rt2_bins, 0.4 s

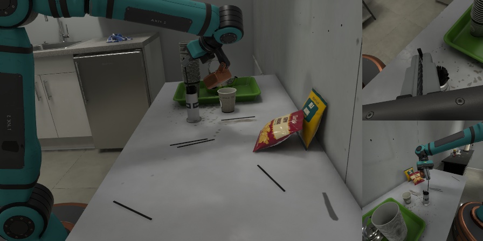R 411 491 226, -78 33 -53, 38 92 2, 3. Camera 857 -414 431, -44 81 -38, 89 44 -11

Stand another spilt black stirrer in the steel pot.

0 128 131 103 128 131 127 255
